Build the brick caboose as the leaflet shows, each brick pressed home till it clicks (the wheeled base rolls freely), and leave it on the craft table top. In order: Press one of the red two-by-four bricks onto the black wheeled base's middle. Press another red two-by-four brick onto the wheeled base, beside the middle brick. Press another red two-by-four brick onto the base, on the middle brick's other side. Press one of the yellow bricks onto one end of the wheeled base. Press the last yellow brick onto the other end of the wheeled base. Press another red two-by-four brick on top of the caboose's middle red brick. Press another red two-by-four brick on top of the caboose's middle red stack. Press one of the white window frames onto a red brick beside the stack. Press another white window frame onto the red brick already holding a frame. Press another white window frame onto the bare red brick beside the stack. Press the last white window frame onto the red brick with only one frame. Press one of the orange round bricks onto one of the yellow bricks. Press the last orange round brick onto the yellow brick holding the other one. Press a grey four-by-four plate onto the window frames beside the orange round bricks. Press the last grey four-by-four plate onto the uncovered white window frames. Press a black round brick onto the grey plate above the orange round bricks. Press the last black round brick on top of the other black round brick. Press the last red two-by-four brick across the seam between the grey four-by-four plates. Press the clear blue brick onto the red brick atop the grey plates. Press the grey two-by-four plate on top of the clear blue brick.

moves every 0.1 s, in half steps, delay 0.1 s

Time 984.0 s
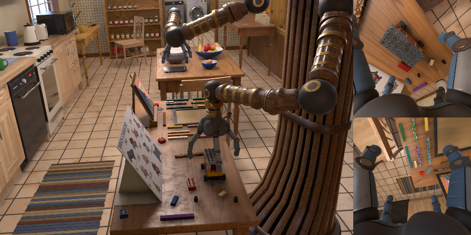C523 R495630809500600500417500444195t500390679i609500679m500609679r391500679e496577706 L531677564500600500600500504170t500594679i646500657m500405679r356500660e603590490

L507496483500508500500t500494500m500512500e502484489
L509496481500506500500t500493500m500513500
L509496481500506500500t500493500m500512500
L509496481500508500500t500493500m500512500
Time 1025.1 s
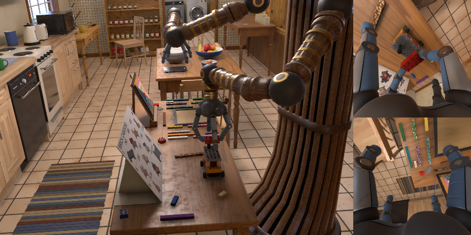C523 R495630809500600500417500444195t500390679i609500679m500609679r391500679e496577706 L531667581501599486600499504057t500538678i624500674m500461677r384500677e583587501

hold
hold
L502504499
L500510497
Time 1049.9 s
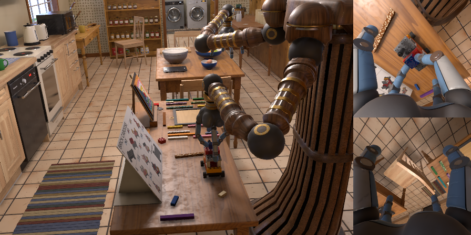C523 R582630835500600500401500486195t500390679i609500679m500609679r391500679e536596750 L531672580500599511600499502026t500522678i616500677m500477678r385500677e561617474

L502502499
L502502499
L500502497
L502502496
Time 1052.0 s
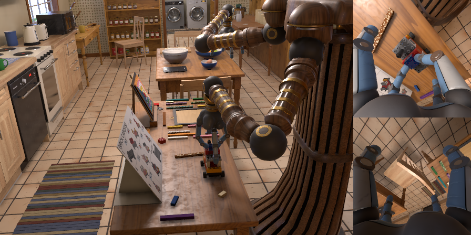C523 R582630835500600500401500486195t500390679i609500679m500609679r391500679e536596750 L531675580500599511600499502025t500522677i616500677m500477677r385500677e562619474

L502502499
L502500499
Le496494501
hold
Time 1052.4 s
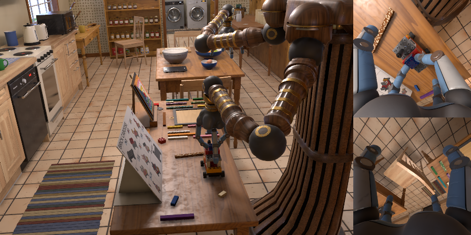C523 R582630835500600500401500486195t500390679i609500679m500609679r391500679e536596750 L531674580500599511600499503025t500522678i616500677m500477678r385500677e562618474

hold
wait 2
Lt500492496m500512494
Lt500499500m500501500
Lt500501500m500499500
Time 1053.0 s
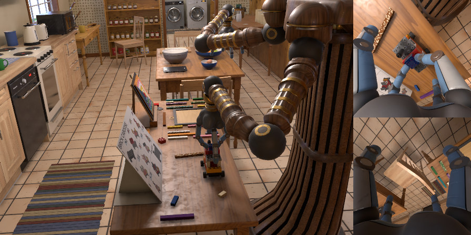C523 R582630835500600500401500486195t500390679i609500679m500609679r391500679e536596750 L531674580500599511600499503027t500523678i616500677m500477678r385500677e562618474

Lt500502500m500498500
Lt500502499
Lt500502500m500497500
Lt500503500m500496500
Lm500495500
hold
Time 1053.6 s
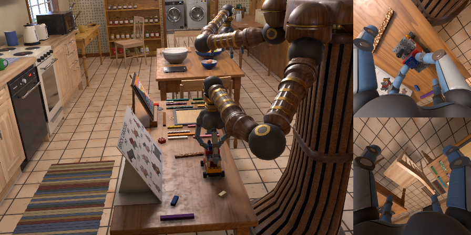C523 R582630835500600500401500486195t500390679i609500679m500609679r391500679e536596750 L531674580500599511600499502032t500526678i616500677m500474678r385500677e562618474

Lm500497501
R494500495500498500500t500505500i495500500m500495500r505500500e490494490 L502496499
R479504488499492498500t500511500i489500500m500489500r511500500e477478477 L502492499
R460508482498486497500t500511500i489500500m500489500r511500500e464466462 L500484497i509500496r491500496
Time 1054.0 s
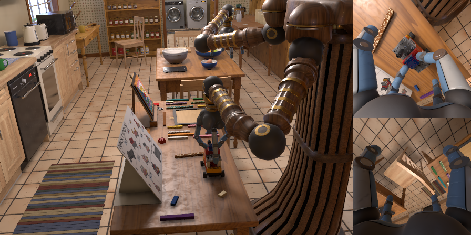C523 R581631835500600500401500485194t500393679i606500679m500606679r394500679e534594748 L531674580500599511600499502038t500528678i616500677m500470678r385500677e562617474

R443510474498480497500t500509500i489500500m500489500r511500500e455458451 L500474497t500501500i519500490r483500491
R428514467498474494500t500506500i489500500m500489500r511500500e450454435 L496466483t500502501i520500488r483500490
R415518462497468492500t500505500i489500500m500489500r511500500e448452422 L486458456i518500488r484500489
R405520459496466491500t500506500i489500500m500489500r511500500e455476422 L477456433497498500500i513500490r485500489
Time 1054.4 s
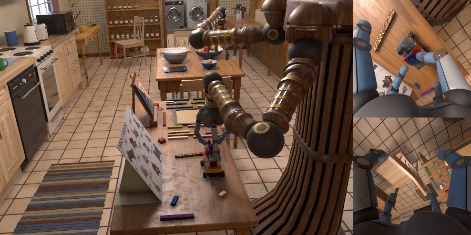C523 R567634829504600498405503468167t500405679i592500679m500592679r408500679e523583735 L530668578500599511600499502039t500529678i633500667m500470678r369500669e563613471

R404522457496466491500t500507500i489500500m500489500r511500500e464508425 L474460421496498501500t500501500i509500493
R405524459499466491500t500508500i489500500m500489500r511500500e472524432 L472462419493500500500i505500495r492500494
R405524459500466493500t500508500i489500500m500489500r511500500e476524434 L471462417491500501500i503500497
R405524459500466493500t500509500i489500500m500489500r511500500e480524436 L474464421491500501500r498500498
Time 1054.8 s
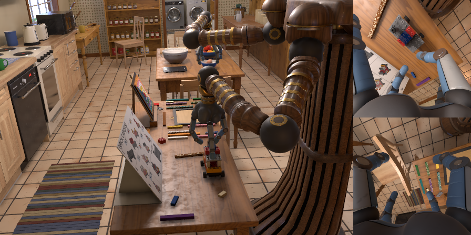C523 R546640820511599498418508444145t500414679i579500679m500579679r421500679e517587720 L523659561500600507600500503040t500530679i644500659m500470678r355500659e571603463

R405522459499466491500t500509500i489500500m500489500r512500500e483520441 L479466425493500500500
R406524461499468491500t500509500i489500500m500489500r511500500 L486470434493500500500
R405524459500468493500t500509500i495500500m500495500r505500500 L490476448493500500500
R405524459501466494500t500509500i495500500m500495500r504500500 L495482462e512472489
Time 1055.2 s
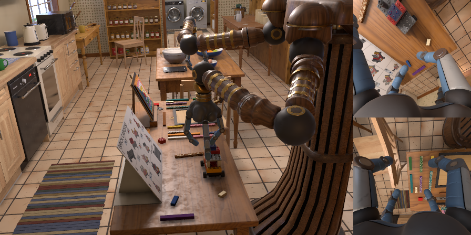C523 R527644813518598501433512427124t500424679i567500679m500567679r433500679e514590710 L519653546500600503600500503041t500530679i645500658m500470678r355500658e576597459

R406526461501466494500t500511500 L497490475e505470494
R406524461503466493500t500504499i490500498m500490498r511500498 L498494487e501474494
R406524461503466493500t500501500i499500500m500499500r501500500
R405526459503466493500t500502500i498500500m500498500r502500500e498514462
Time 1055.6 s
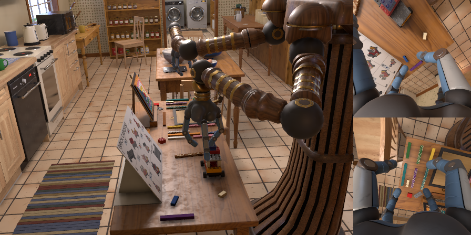C523 R503650803523597508458517411105t500435679i559500678m500559678r441500678e513596697 L518650540500600501600500503041t500530679i645500658m500470678r354500658e579591456

R406530461504466495500i504500501m500504501r496500501e499512467
R409534461504466495500t500503500i502500500m500502500e502518472
R416544464504466495500r498500500
R423558466507466495500
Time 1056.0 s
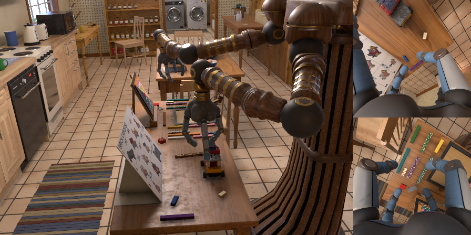C523 R482658795526595517484521404105t500437679i562500679m500562679r438500679e513600691 L517650540500600501600500503041t500530679i645500658m500470678r354500658e579591456

R432570470507466495500
R447580476505468497500
R462582485504474499500
R480576492503482500500
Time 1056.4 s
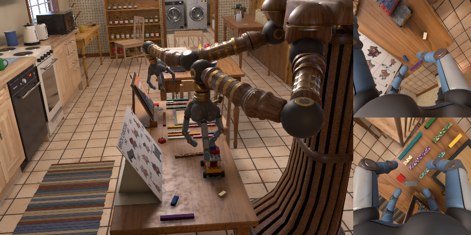C523 R468674789525593527509525404105t500437679i562500679m500562679r438500679e515609688 L517650540500600501600500503041t500530679i645500658m500470678r354500658e579591456

R490564497
R498548501
R501528502
R503514500
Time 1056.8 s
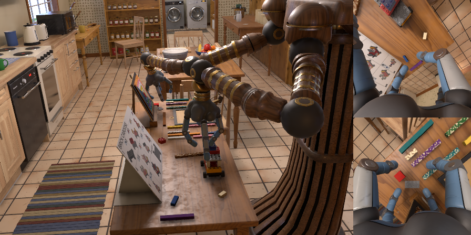C523 R465686788524593529514526404105t500437679i562500679m500562679r438500679e517614689 L518650540500600501600500503041t500530679i645500658m500470678r354500658e579591456

hold
hold
hold
hold
hold
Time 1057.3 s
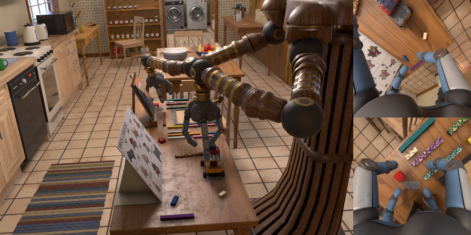C523 R465688788523593529514526404105t500437679i562500679m500562679r438500679e518615689 L518650540500600501600500503041t500530679i645500658m500470678r354500658e579591456

R502500503
L502498503
hold
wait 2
R503506500
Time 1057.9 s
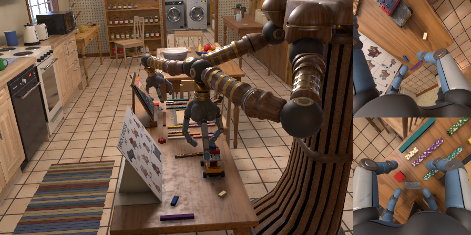C523 R465688788523593529514526404105t500437679i562500679m500562679r438500679e518615689 L517650540500600501600500503041t500530679i645500658m500470678r354500658e579591456

R503514500
R506522501
R506526501
R506532501
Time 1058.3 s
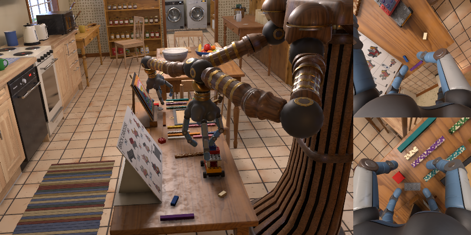C523 R466692788524593529514526404105t500437679i562500679m500562679r438500679e519617690 L518650540500600501600500503041t500530679i645500658m500470678r354500658e579591456

R504534502e508510511
R504530502e505506511
R503522500e504504509
R502516499e504504509
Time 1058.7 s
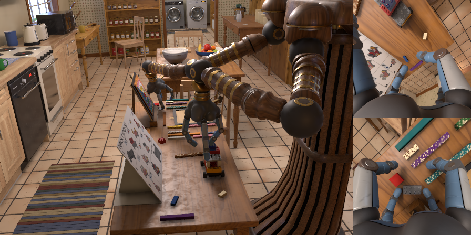C523 R466699788524593529514526404105t500437679i562500679m500562679r438500679e520619692 L517650540500600501600500503041t500530679i645500658m500470678r354500658e579591456

R502508499e503502508
Re502500506
R503500500502500499500
hold
